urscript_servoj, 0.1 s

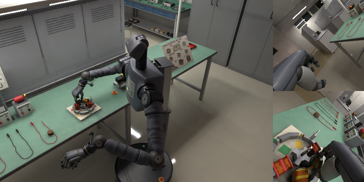R joints -15 54 9 113 62 -60 -12, 436 -385 839, 0 -1 -100, 91 40 0, 14, tips 15 25 124, 15 64 125, 7 45 62, -10 43 56, -22 41 51. L joints 20 52 -19 115 20 -55 33, 600 328 973, 46 9 -88, -89 9 -45, 23, tips 15 -20 124, 15 -73 125, 6 -43 74, -10 -40 66, -22 -39 59. Torso joints 702. Base. Camera 533 1122 1997, -30 -75 -59, -93 37 1
servoj([-0.2532, 0.9392, 0.1618, 1.9686, 1.0769, -1.0463, -0.2182]) # right
rq_move(217) # right
set_thumb([0.015, 0.025, 0.124]) # right
set_index([0.015, 0.064, 0.125]) # right
set_middle([0.007, 0.045, 0.062]) # right
set_ring([-0.010, 0.043, 0.056]) # right
set_little([-0.022, 0.041, 0.051]) # right
servoj([0.3432, 0.9046, -0.3319, 2.0051, 0.3570, -0.9614, 0.5702]) # left
rq_move(195) # left
set_thumb([0.015, -0.020, 0.124]) # left
set_index([0.015, -0.073, 0.125]) # left
set_middle([0.006, -0.043, 0.074]) # left
set_ring([-0.010, -0.040, 0.066]) # left
set_little([-0.022, -0.039, 0.059]) # left
set_torso([0.702])
set_base([0.000, 0.000, 0.0000])

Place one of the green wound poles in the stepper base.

servoj([-0.2545, 0.9401, 0.1633, 1.9702, 1.0769, -1.0462, -0.2173]) # right
rq_move(253) # right
set_thumb([0.015, 0.030, 0.123]) # right
set_index([0.016, 0.059, 0.124]) # right
set_ring([-0.010, 0.044, 0.055]) # right
set_little([-0.021, 0.041, 0.051]) # right
rq_move(194) # left
set_thumb([0.014, -0.020, 0.124]) # left
set_little([-0.021, -0.039, 0.059]) # left
